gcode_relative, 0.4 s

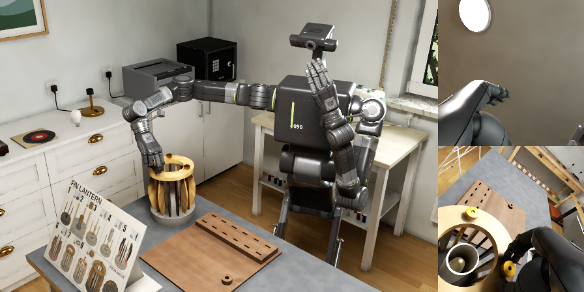R 418 -496 1079, 0 0 -100, 52 86 0, 32, tips 15 23 125, 24 70 125, 6 71 125, -10 40 66, -22 39 60. L 220 37 1453, -58 -62 53, -65 -4 -76, 96, tips 15 12 123, 21 -106 124, 4 -106 125, -13 -107 122, -28 -104 102. Base. Camera 1669 294 1885, -83 -35 -44, -39 92 0

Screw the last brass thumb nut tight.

T1 G91 G1 X1.4 Y0.0 Z0.2 A0.3 B0.1 C41.7 S31.1
T1 M100 (thumb) -0.3 2.5 -0.2
T1 M100 (index) 0.0 -1.6 -0.3
T1 M100 (middle) 0.0 -1.9 0.0
T2 G91 G1 X1.7 Y0.2 Z-0.3
